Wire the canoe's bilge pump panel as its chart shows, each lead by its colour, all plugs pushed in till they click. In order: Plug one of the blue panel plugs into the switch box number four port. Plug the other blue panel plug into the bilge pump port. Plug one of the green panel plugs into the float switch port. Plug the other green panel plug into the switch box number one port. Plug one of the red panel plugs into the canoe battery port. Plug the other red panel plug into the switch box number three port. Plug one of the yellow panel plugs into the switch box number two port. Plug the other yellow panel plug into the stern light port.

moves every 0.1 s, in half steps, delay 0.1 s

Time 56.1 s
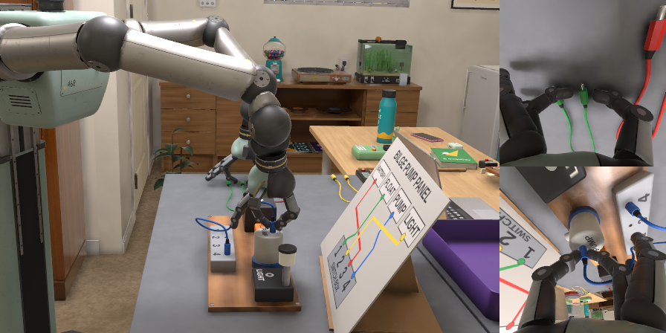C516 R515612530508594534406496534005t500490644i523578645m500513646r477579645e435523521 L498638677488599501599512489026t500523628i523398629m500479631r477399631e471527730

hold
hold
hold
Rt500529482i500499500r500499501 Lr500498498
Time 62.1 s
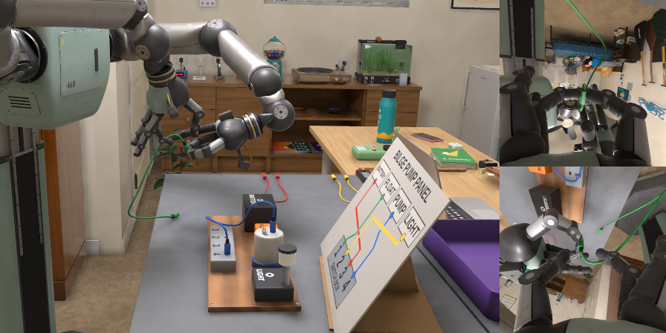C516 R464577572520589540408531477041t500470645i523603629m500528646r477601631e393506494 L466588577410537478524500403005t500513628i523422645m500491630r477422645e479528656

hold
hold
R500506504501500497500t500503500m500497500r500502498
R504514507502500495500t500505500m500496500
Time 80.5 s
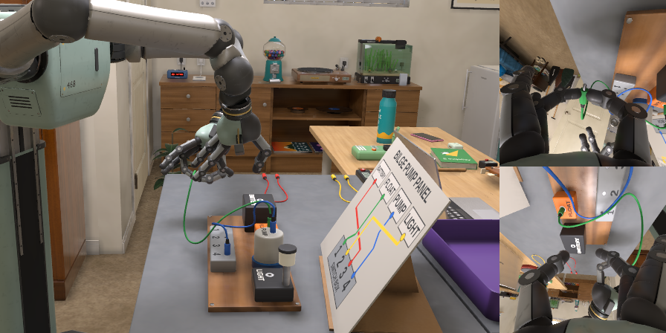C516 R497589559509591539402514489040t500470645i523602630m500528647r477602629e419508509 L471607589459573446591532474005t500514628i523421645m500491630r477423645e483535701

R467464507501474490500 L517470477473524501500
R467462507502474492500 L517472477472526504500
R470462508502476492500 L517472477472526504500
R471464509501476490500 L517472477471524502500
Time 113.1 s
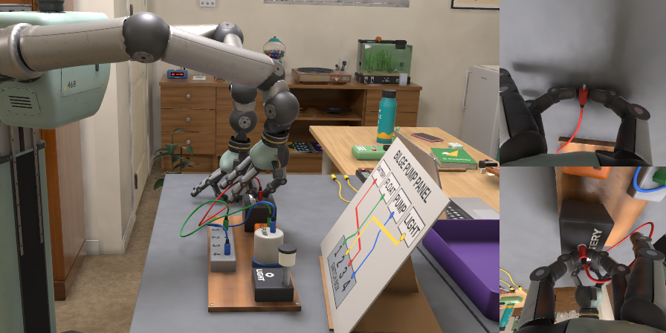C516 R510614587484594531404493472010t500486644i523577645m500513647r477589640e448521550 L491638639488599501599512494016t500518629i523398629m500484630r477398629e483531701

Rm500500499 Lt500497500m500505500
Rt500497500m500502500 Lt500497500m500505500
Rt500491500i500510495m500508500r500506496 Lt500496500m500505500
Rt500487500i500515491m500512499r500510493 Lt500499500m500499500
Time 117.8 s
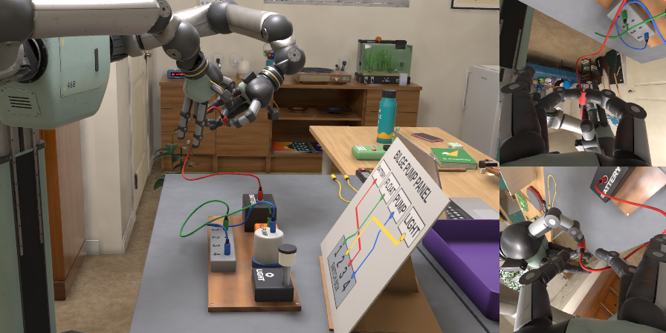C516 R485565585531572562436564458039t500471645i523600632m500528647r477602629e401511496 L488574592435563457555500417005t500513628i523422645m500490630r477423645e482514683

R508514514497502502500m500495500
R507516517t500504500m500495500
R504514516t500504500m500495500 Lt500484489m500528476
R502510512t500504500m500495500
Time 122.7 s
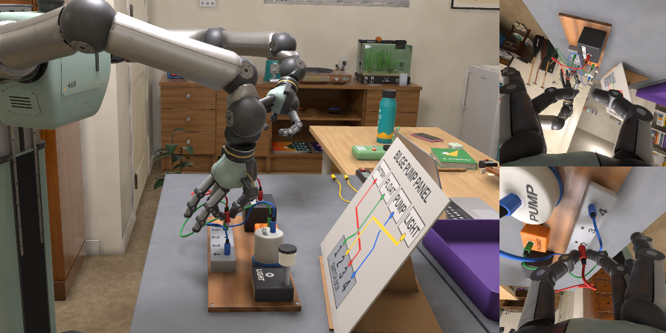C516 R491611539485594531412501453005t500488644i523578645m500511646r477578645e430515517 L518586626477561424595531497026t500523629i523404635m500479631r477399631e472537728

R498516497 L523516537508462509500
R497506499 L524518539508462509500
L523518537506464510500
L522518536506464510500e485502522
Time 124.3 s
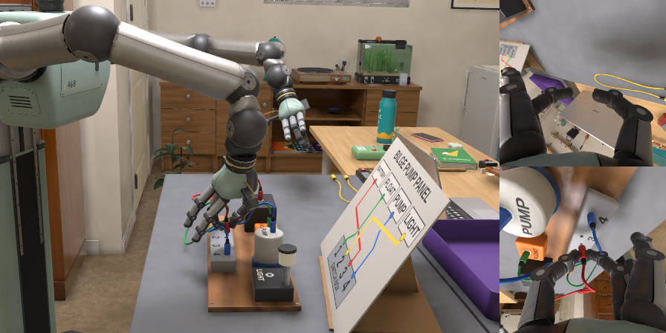C516 R491615538485594530412500453005t500488644i523578645m500511646r477578645e431518517 L543603659533578447529545584026t500523629i523404635m500479631r477399631e460542744

L524518535508464509500
L525518536507462512500
L526516534506462510500
L526516534508464509500e524496473
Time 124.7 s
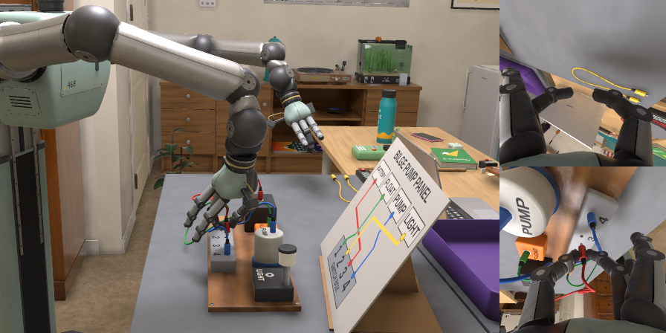C516 R491615538485594530412500453005t500488644i523578645m500511646r477578645e431518517 L549608668539584461500542591026t500523629i523404635m500479631r477399631e462543742

L525518536509462511500e526494469
L526516534508462509500
L526518534508464509500
L526516534507464512500
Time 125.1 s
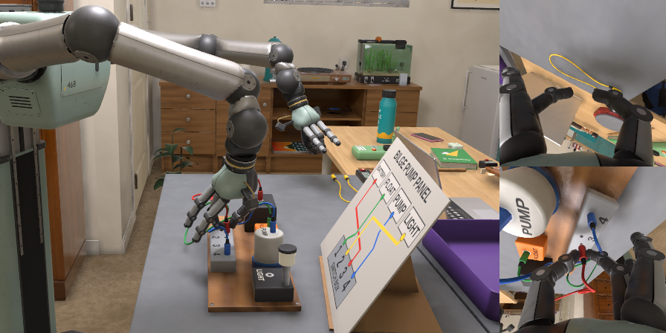C516 R491615538485594530412500453005t500488644i523578645m500511646r477578645e431518517 L556613677541589479468535588026t500523629i523404635m500479631r477399631e468542735

L527516535507462512500
L527516535509462511500
L527518535509462511500
L526518534508462509500
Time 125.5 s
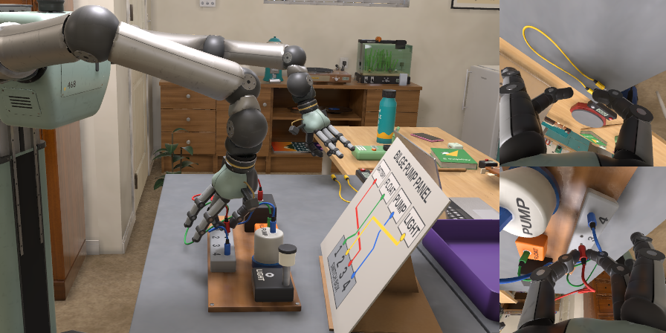C516 R491615538485594530412500453005t500488644i523578645m500511646r477578645e431518517 L563617685536593495442527577026t500523629i523404635m500479631r477399631e474542725

L527518535508464509500
L527518535508464509500
L523520533508466509500
L516528525507472508500
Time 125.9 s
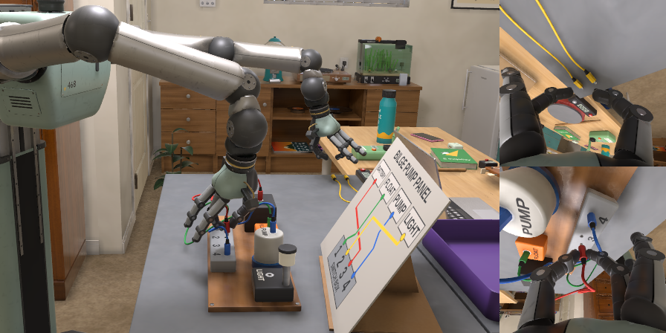C516 R491615538485594530412500453005t500488644i523578645m500511646r477578645e431518517 L568621692529595507424519562026t500523629i523404635m500479631r477399631e479542714

L513530518506478506500
L505526513504488503500
L500520504503494501500
L497520504502496499500
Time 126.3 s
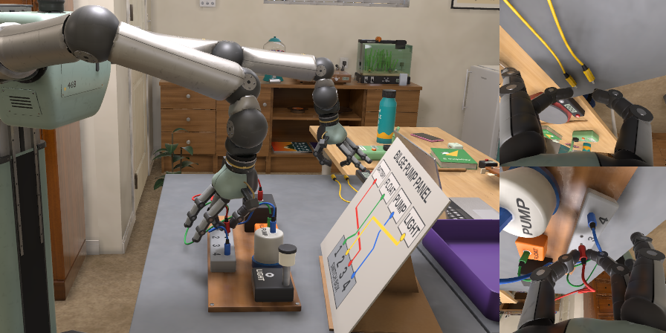C516 R492615538485594530412500453005t500488644i523578645m500511646r477578645e430518517 L572627696522596515414513549026t500523629i523404635m500479631r477399631e484544694

L496510500
hold
hold
L493498499
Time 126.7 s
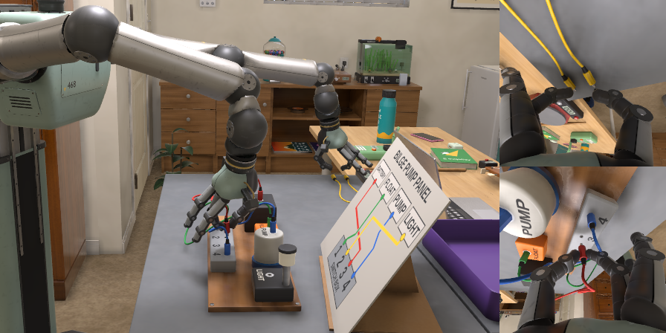C516 R491615538485594530412500453005t500488644i523578645m500511646r477578645e430518517 L573630697523596516413513547026t500523629i523404635m500479631r477399631e484546685

hold
hold
hold
hold
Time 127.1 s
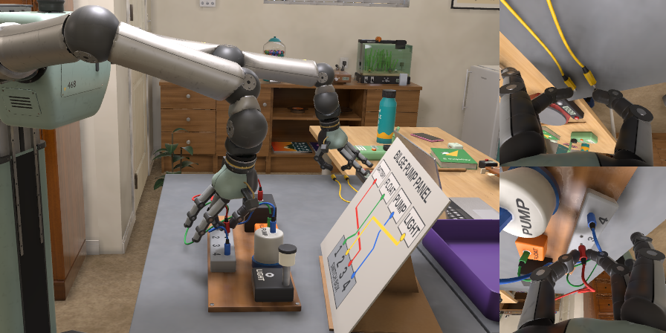C516 R491615538485594530412500453005t500488644i523578645m500511646r477578645e430518517 L573630697523596516413513547026t500523629i523404635m500479631r477399631e484546685

L488506500500500500500e497504523
L491510500501500497500e495510544
hold
hold
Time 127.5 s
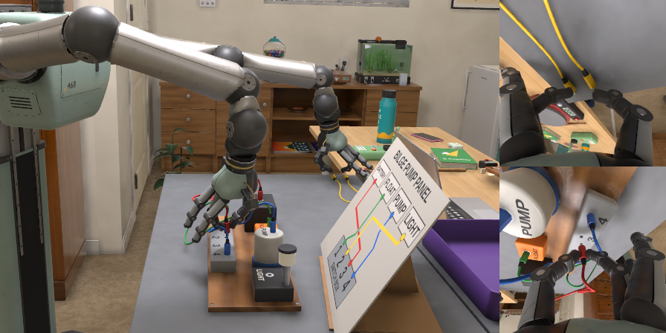C516 R491615538485594530411500453005t500488644i523578645m500511646r477578645e430518517 L573632697524596516413514547026t500523629i523404635m500479631r477399631e484547690

hold
hold
hold
hold
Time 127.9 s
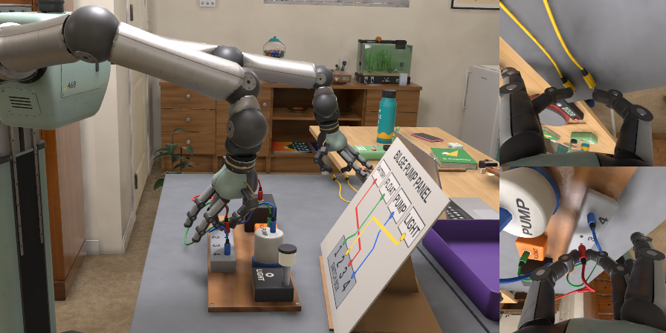C516 R491615538485594530412500453005t500488644i523578645m500511646r477578645e430518517 L573632697524596516413514547026t500523629i523404635m500479631r477399631e484547692

L491498500
R497500499498500501500
R498504501497500504500
R497510504498500505500
R497510504499500507500
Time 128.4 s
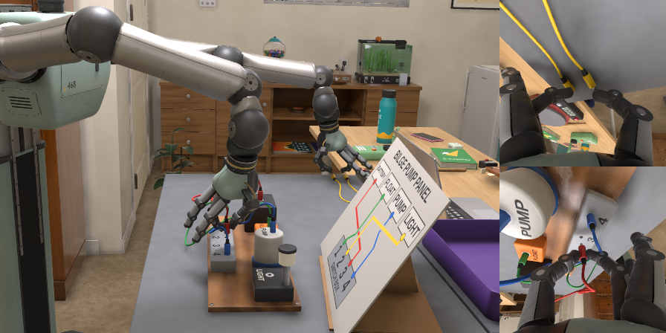C516 R491617538482594529412498453005t500488644i523578645m500511646r477578645e432519519 L573632697524596516413514547026t500523629i523404635m500479631r477399631e484547692

R499510503498500508500
R498510501497500506500
R497512502498500505500
R497510502497500504500
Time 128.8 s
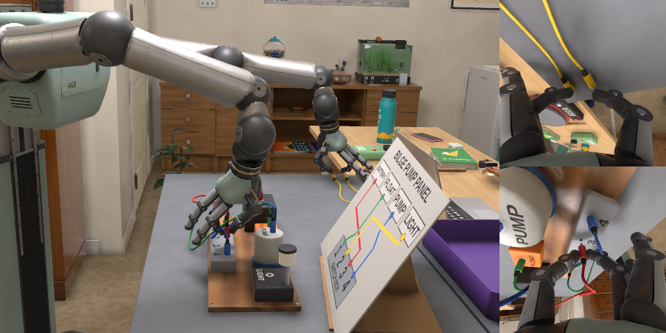C516 R492619538478593528412493454005t500488644i523578645m500511646r477578645e436520523 L573632697524596516413514547026t500523629i523404635m500479631r477399631e484547692

R497510502
R497510502
R496510500
R497510499
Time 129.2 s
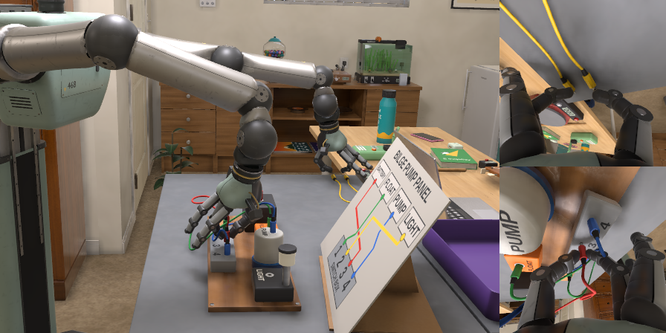C516 R492621539477593527412491454005t500488643i523578645m500511646r477578645e437522525 L573632697524596516413514547026t500523629i523404635m500479631r477399631e484547692

R497514499
R496516500
R496518500
R497518499
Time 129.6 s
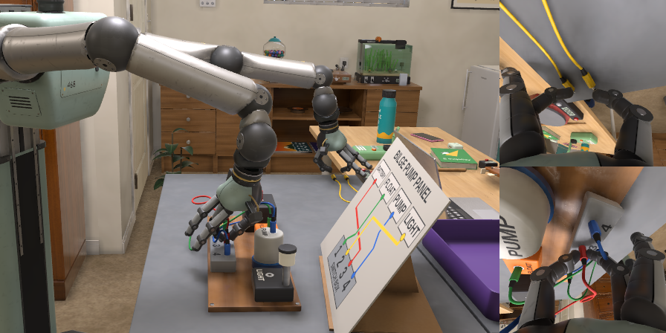C516 R492622539477593527412491454005t500488643i523578645m500511646r477578645e438523525 L573632698524596516413514547026t500523629i523404635m500479631r477399631e484547691

R496520497
R496518500
R495518498
R495522498
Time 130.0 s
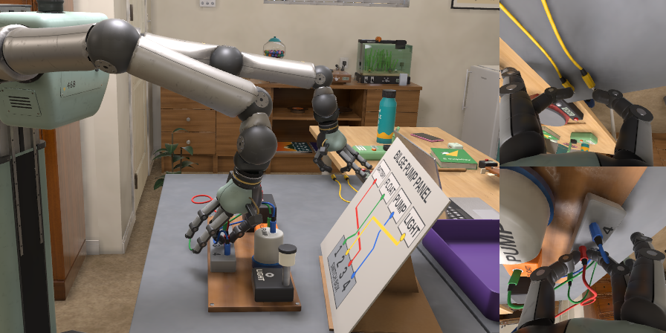C516 R492624539477594527412491454005t500489643i523578645m500512646r477578645e438524526 L573632698524596516413514547026t500523629i523404635m500479631r477399631e484547691

R497500499
hold
hold
hold
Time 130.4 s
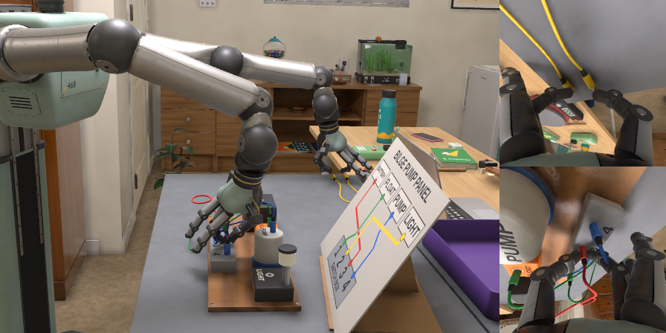C516 R492623539476593527412491454005t500489643i523578645m500512646r477578645e438524526 L573633697524596516413514547026t500523629i523404635m500479631r477399631e484547691

hold
hold
R495500498
hold
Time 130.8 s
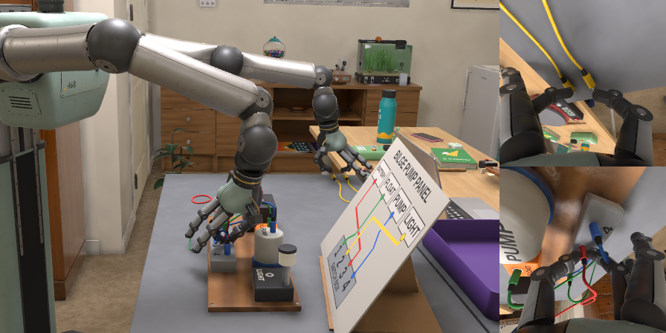C516 R492623539476593527412491454005t500489643i523578645m500512646r477578645e438524526 L573632697524596516413514547026t500523629i523404635m500479631r477399631e484547691

hold
hold
L490498499500498500500
L490498499500492500500
L493496499499488498500
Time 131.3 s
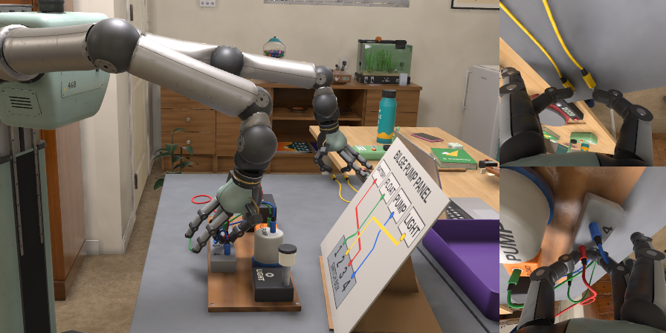C516 R492623539477593527412491454005t500488643i523578645m500511646r477578645e438524525 L573632698524596516412514546026t500523629i523404635m500479631r477399631e484547689

L486500499500484500500
L479506500500482504500e500498484
L479508500500482504500e499500498
L473514501499484507500e499504507
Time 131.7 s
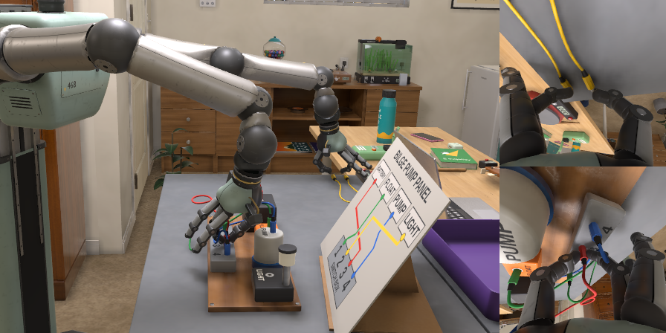C516 R492623539477593527412491454005t500488643i523578645m500511646r477578645e438524525 L573632697523596518408515537026t500523629i523404635m500479631r477399631e484547685

L478514501e498510508
L488510500e498512508
L493508499e498512508
L493508499e498512505
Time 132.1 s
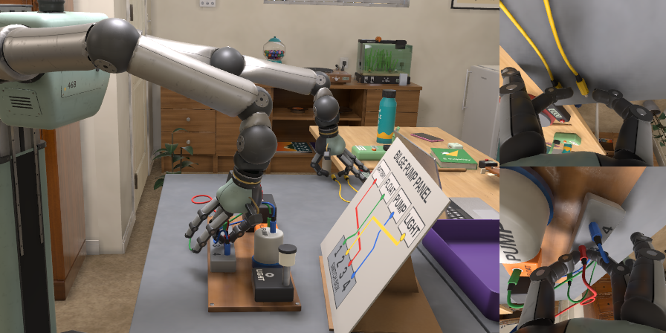C516 R492623539477593527412491454005t500488643i523578645m500511646r477578645e438524525 L571636698519596519406512532026t500523629i523404635m500479631r477399631e483549687

L493508499e498512505
L493506499e497512506
R497500499 L492496498e502498492
Le502496487
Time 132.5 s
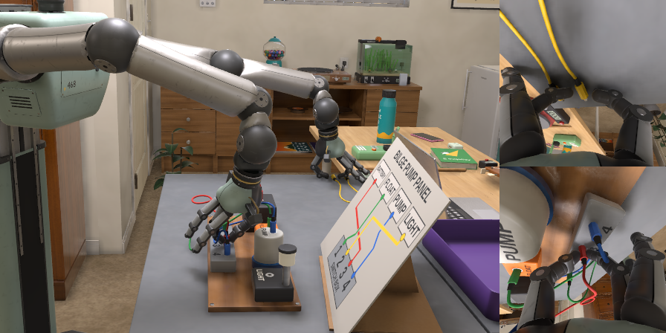C516 R492623539477593527412491454005t500488643i523578645m500511646r477578645e438524525 L571637698519596519406512532026t500522628i523404635m500479631r477399631e483551689

L495496498
hold
hold
hold
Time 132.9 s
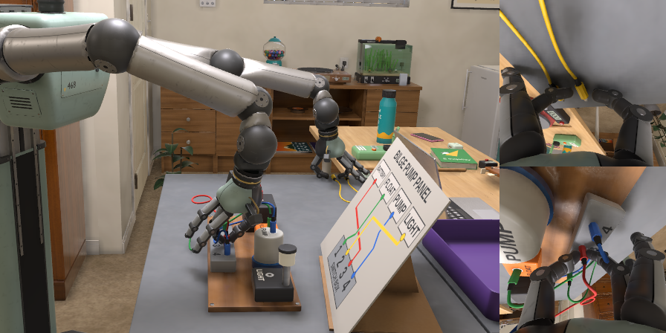C516 R492623539477593527412491454005t500488643i523578645m500511646r477578645e438524525 L571637698519596519406512532026t500523629i523404635m500479631r477399631e483550688

Rt500525485i500501499m500457469r500501500 Lt500498500i500493494m500503500r500498498
Rt500512493i500509495m500474484r500509496 Lt500495500m500505500e499506507
Rt500492500i500517490m500501497r500518490 Lm500505500
Rt500483502i500518489m500516500r500518488 Lt500496500m500505500e499508510
Rt500482502i500516489m500519501r500515489 Lt500497500m500505500
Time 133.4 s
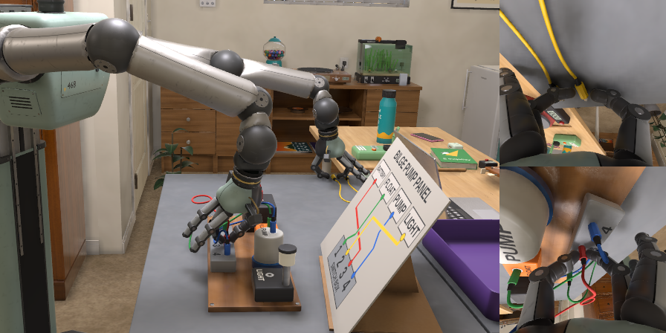C516 R492623538477593527412491454008t500486643i523586641m500511646r477587641e438524525 L571637698519596519406512532019t500519629i523400631m500483631r477400631e483551689

Ri500510492m500519501r500510492 Lt500497500m500505500e500508509
Rt500494501m500513501 Lt500497500m500505500
Rm500508500r500502498 Lt500496500m500501500e499506503
Rt500501500m500502500 Lt500497498i500499499m500506496r500498498
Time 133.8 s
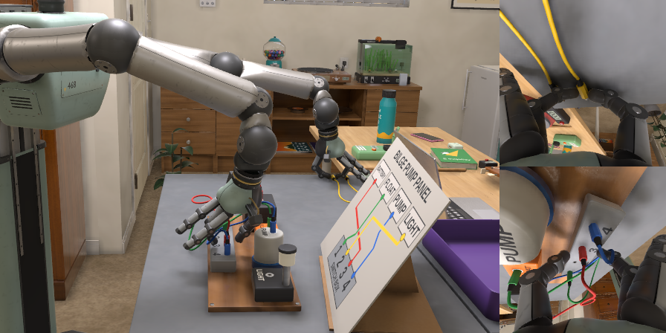C516 R492623538477593527412491454045t500470645i523600631m500532647r477603629e438524525 L571637698519596519406512532010t500516629i523399631m500488631r477400631e483553692

R496498500t500507498i500501499m500488498r500497502 Lt500491493i500501501m500517488r500501500
Rt500514496i500499501m500476494r500494505 Lt500485488i500504504m500526480r500504503
Rt500520493i500496503m500468489r500494505 Lt500484488i500507505m500526480r500506504
R497494499t500514496i500494505m500480494r500494505 Lt500482488i500507506m500527480r500505503
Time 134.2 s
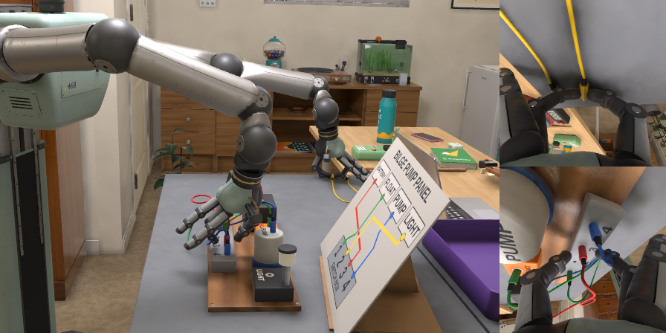C516 R492623539477593527412491454030t500475644i523598633m500523644r477600631e438524525 L571637698519596519406512532006t500514628i523401632m500491629r477404635e483553692

R498488501t500507500i500493505m500494500r500494505 Li500507505r500502502
R498476501t500501502i500493505m500501503r500493505 L493494499i500507504
R497460502t500496503i500494504m500509504r500493504 L493488499i500507504m500527479r500499499
R496444500i500500499m500507503r500497502 L490478499i500506504
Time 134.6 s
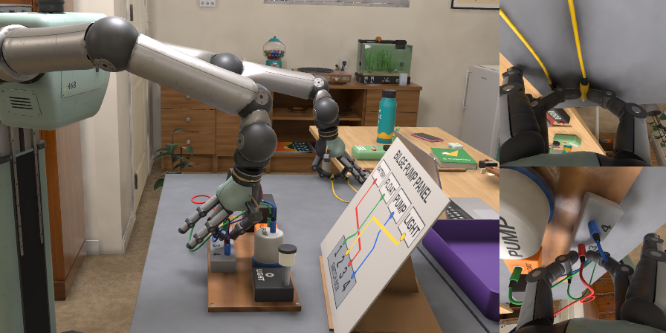C516 R492620538477593527412491454010t500485643i523590639m500512644r477591638e437521525 L571637698519596519406512532005t500514628i523412640m500491630r477410640e483553693

R495434503500498500500t500494502i500513489m500506502r500513490 L487466493497500502500i500507504m500527478r500502501
R493440513502496499500t500492501i500514489m500506501r500513491 L474458482490500503500r500504502
R492450523503492498500t500490501i500510492m500508501r500511492 L463454470487500505500i500502501r500505503
R491468521t500491500i500504497m500508500 L464468477489500504500i500502501r500505503
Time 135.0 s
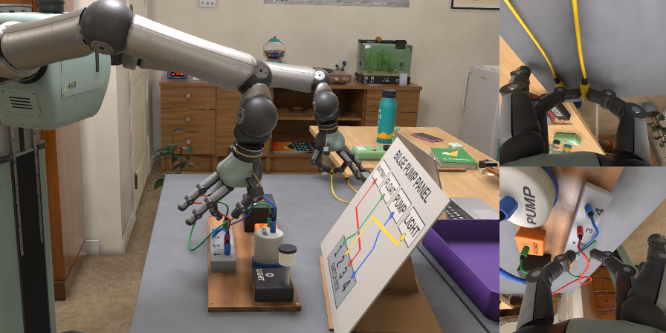C516 R492609540477594527412492452023t500479645i523598632m500520646r477598633e435515525 L569631696518597516406512532005t500514628i523418644m500491630r477413641e482551696

R493484513502496499500t500494500 L473482481490500503500
R496492509502496499500m500503500 L483486482491502500500e501488506
R496492509502496499500 L484486479492502502500e503466505
R494492510502496499500r500502498 L476490486493500504500e506468506
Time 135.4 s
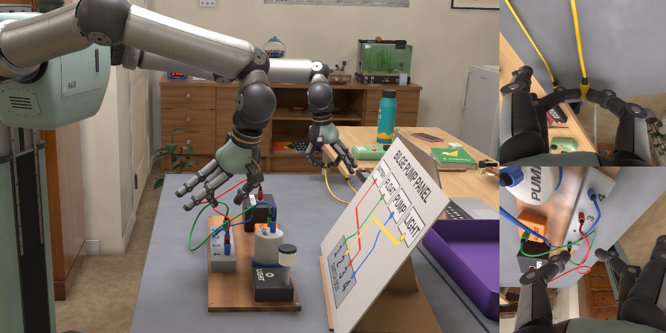C516 R491604543477593527414494449038t500471645i523603629m500527646r477601630e434511525 L564626691516598509406513531005t500514628i523420644m500491630r477417643e481552702

R494490510502496499500 L473492488493500504500e502478512
R494490510502498499500 L475490489493500504500e498484513
R495490512501498497500 L479488487493500504500e500488504
R494488517503494496500 L470488475487500505500e499488514
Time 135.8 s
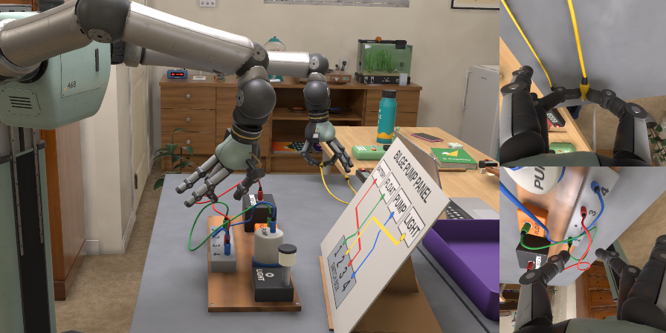C516 R491602546477593528416495447039t500470645i523602629m500528647r477601631e434510525 L560625688514599504406512531005t500514628i523420645m500491630r477418644e481547707

R491480537507486496500 L446480452477500508500e490484540
R486472556509482495500 L424472437468502513500e483480555
R484472569509478492500 L414470429464502513500e479482560
R484474573509476492500 L414470429464502513500e474486556
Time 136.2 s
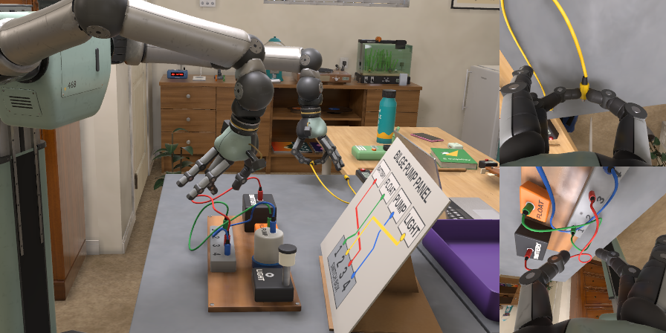C516 R489598555477593530422501438039t500470645i523602629m500528647r477601631e432507524 L547621677506599486405510529005t500514628i523420645m500491630r477418644e476543721

R486476572509476492500 L416470428464502513500e477486549
R486478572511478491500 L420472428465502515500e477484541
R485478571511478491500 L418472427465502515500e476498539
R486476570509476492500 L418472427464502513500e471516539
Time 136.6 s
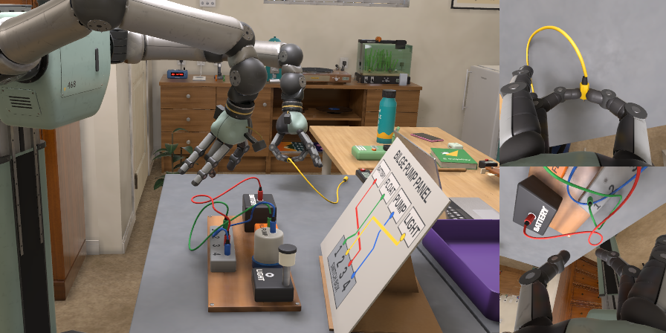C516 R487593570477592532433509426039t500470645i523602629m500528647r477601631e432505525 L531616663498593464404508528005t500514628i523420645m500491630r477418644e472540729

R486474572509476492500 L417472425462502514500e474524535
R484476573511476491500 L418472427462502514500e472532532
R485476571511478491500 L419470426463502512500
R486478570510478494500 L418472424463502512500
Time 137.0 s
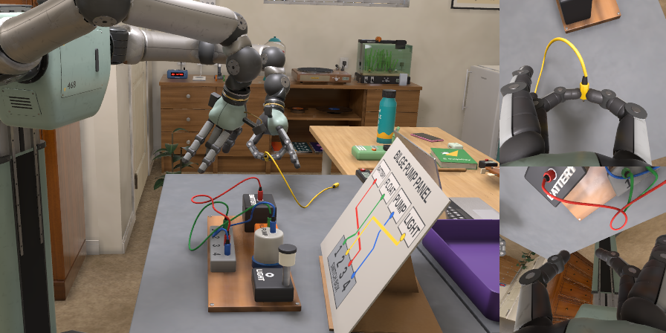C516 R484588588477591535450519416039t500470645i523602629m500528647r477601631e433503529 L511610646487578439404505527005t500514628i523420645m500491630r477418644e464546740

R485480568510478494500 L418472424462502514500
R485486563509480492500 L419474426462500514500
R486492556508484493500 L419474426464500513500
R485500547507486496500 L420474428466502512500
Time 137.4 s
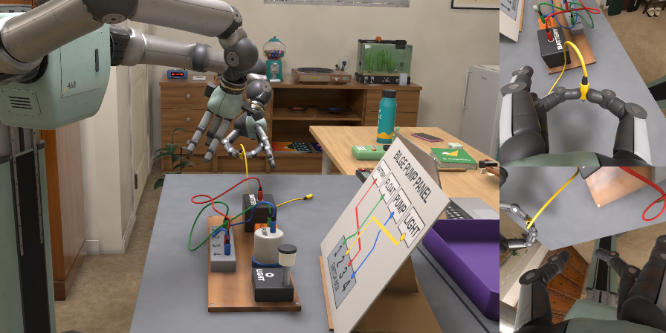C516 R482584602476590537465527411039t500470645i523602629m500528647r477601631e436502534 L493604629479558422404502527005t500514628i523420645m500491630r477418644e458553744

R487506535505490497500 L431476435469502510500
R490512524503494498500 L446482448474500508500e491524500
R491512517 L461488463481500506500
R491512512502498499500 L474492478489500504500
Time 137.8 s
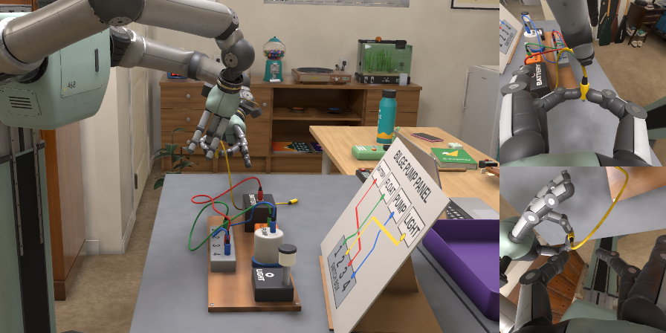C516 R480586610475589538471530409039t500470645i523602629m500528647r477601631e438504536 L479599617474540412404500528005t500514628i523420645m500491630r477418644e456558745

R492510507 L487496489494500501500
R495508503 L496496497
hold
hold
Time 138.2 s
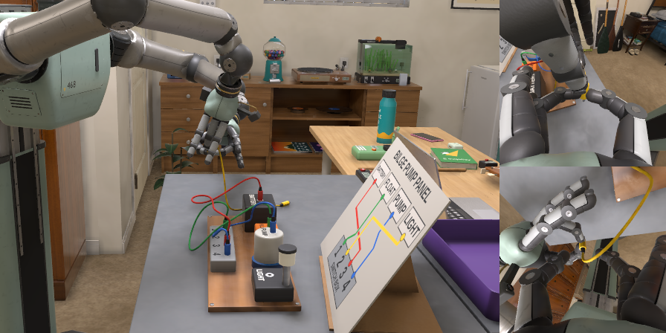C516 R479588611475589538472531409039t500470645i523602629m500528647r477601631e438505536 L477598615474536410404500528005t500514628i523420645m500491630r477418644e456559745

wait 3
R498498497 L498500497
R497498495 L497500495
hold
hold
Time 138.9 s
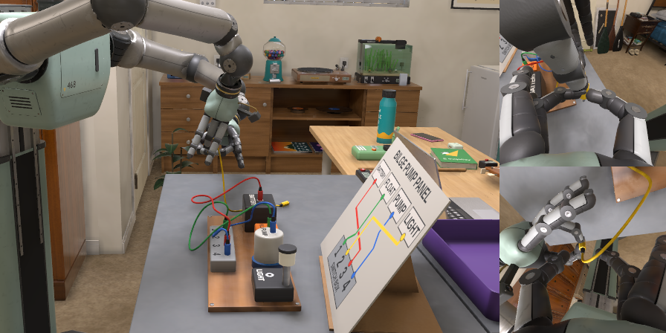C516 R479588611475589538472531409039t500470645i523602629m500528647r477601631e438505536 L477599615474536410404500528005t500514628i523420645m500491630r477418644e456559745

hold
R497506502t500503500m500497500r500502498
R496514505501500502500t500505500m500495500
R494520506504500503500m500495500
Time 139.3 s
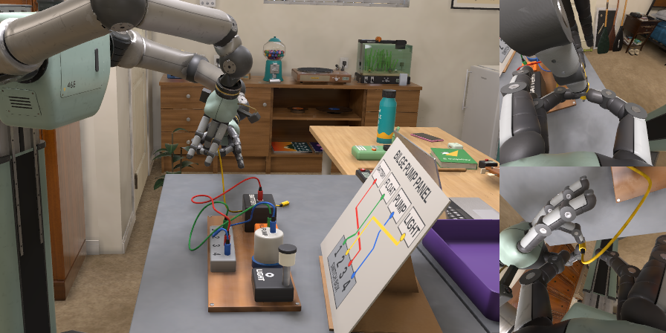C516 R479589611475589538472531409037t500471645i523602629m500526647r477601631e438506536 L477599614474536410404500528005t500514628i523420645m500491630r477418644e456559745

R494522506t500505500m500495500
R493520504t500505500m500495500
R493514504t500505500m500495500
Rt500505500m500495500
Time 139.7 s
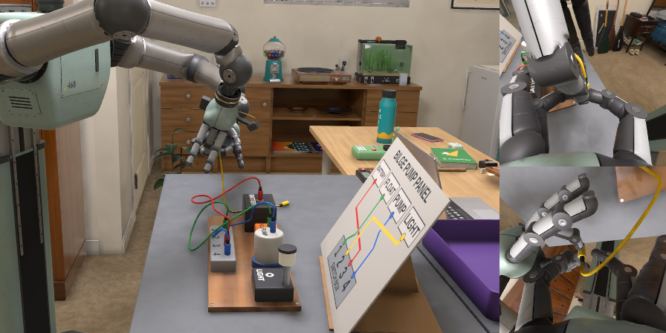C516 R478594613474588539471532410024t500478645i523602629m500519647r477600631e440509536 L477599614474536410404500528005t500514628i523420645m500491630r477418644e456559745

R496500500t500505500m500495500
Rt500505500m500495500
Rt500505500m500495500
Rt500505500m500495500
